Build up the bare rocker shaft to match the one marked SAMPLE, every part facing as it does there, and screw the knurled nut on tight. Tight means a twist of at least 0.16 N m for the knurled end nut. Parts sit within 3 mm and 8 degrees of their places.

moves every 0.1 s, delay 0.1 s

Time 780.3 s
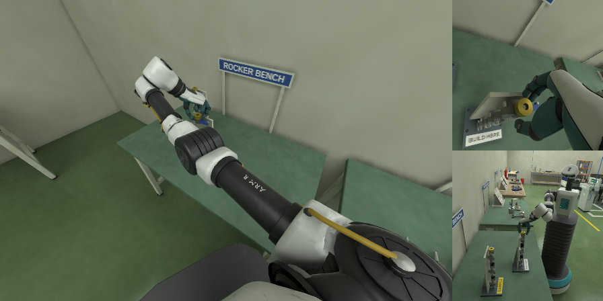C546 R471596395499600503591500541040t515519624i524575625m506574625r490541561l478540556e487569316 E474544

R500498498499489500500i500499500r500500502l500500502
R500499498499480500500
R500498498499471499500r500500502
R500499498499463498500r500500502l501500501
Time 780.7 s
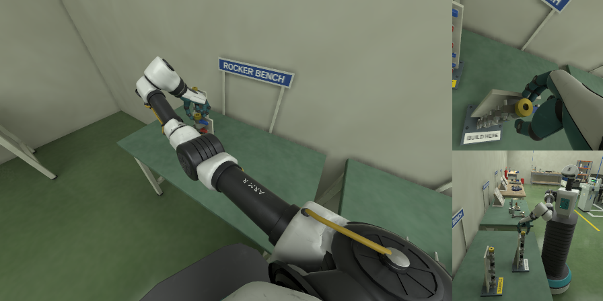C546 R471596395498600502580501560040t515519624i524574625m506574625r490541563l478539558e488580314 E474544

R500498499499457498500r500500502
R500499499499453498500
R500498499500453498500r500499501
R500498499500452498500
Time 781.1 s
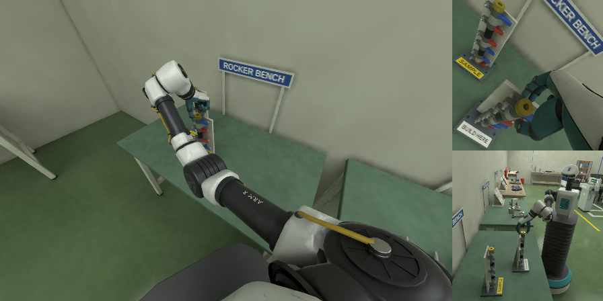C546 R471596396500600500538500592039t515519624i524574625m506574625r490541565l479539559e490590311 E474544

R500498499500452498500
R500498499501453498500
R500499498501452498500
R500498498501452498500
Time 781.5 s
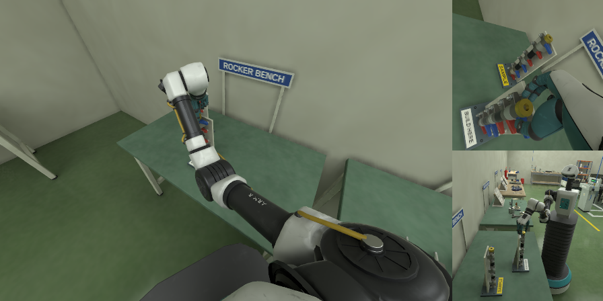C546 R471596396503600501471500596039t515519624i524574625m506574625r490540566l479539559e497596313 E474544

R500498498501452498500
R500498499502452499500
R500498499501452499500
R500498498501453499500
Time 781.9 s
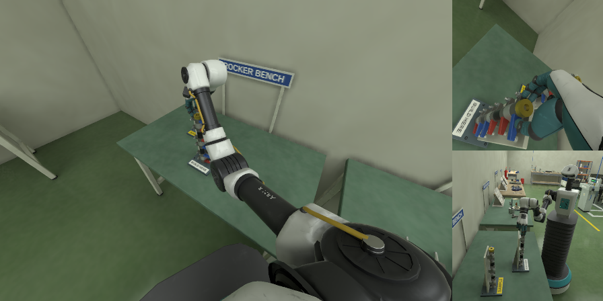C546 R471597396503600507413500548039t515519624i524574625m506574625r490540566l479539559e509593322 E474544

R500498498501454500500
R500499498501459500500
R501498498501466501500
R500498498501476501500
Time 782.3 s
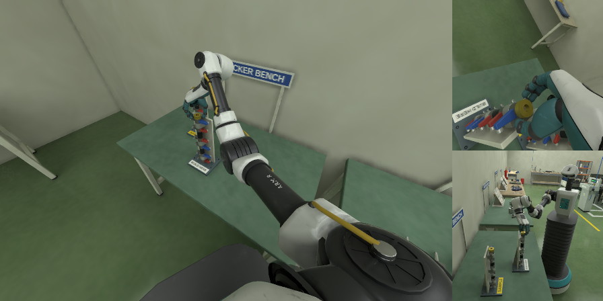C546 R470596396499600510401500488039t515519624i524574625m506574625r490540566l479539559e512580329 E474544

R500498498501485500500t500505500i500496500m500495500
R500498498500493500500
R500497498500498500500i500496500m500495500
R500498498t500504500i500496500m500495500
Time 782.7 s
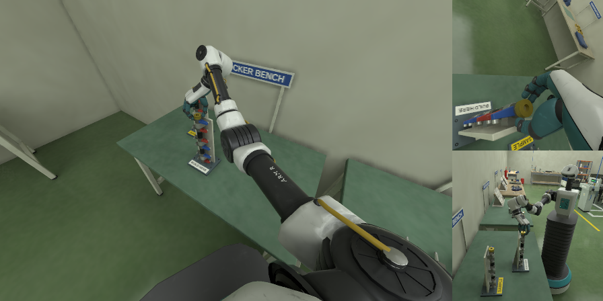C546 R471596396496599510405500470032t515524624i524570625m506570625r490540566l479539559e512576330 E474544

Ri500496500m500495500
Rt500504500i500496500m500495500
Rt500501500i500501500m500499499
Rt501509498i499498499m500496498r500500499l500500499
Rt501517495i499494498m500492496r500500497l500500497
Rt502521494i499490498m499490496
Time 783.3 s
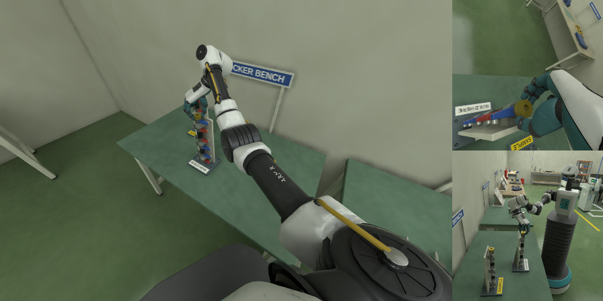C546 R471596396497599510405500470026t515526624i524568625m506566625r490540565l479539559e512576330 E474544

Rm499490496r500500497
R499498498500505500500t502520494m499489496r500500497l501501498
R499498498500513500500l501501498
R499498498499522500500r500500497l501501498
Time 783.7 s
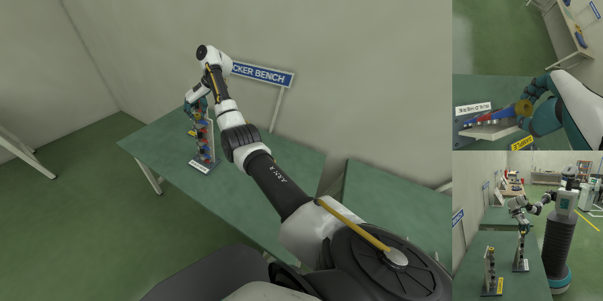C546 R471596396497599510404500472024t515527624i524567625m506566625r490540562l479540556e512577330 E474544

R499498498499530500500r500501497l500500498
R499498498499539500500
R499498498498544500500r500501498l500500498
R499498498498546500500
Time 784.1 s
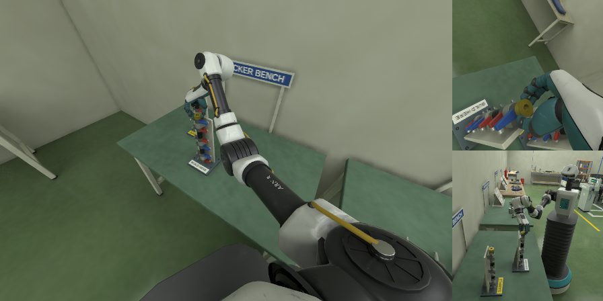C546 R471596396501600509401499513024t515527624i524567625m506566625r490541559l479540553e512588325 E474544

R499498498498547501500
R500498498499547501500i498490497r500501499l500501499
R500498498499547501500
R500498498499547500500
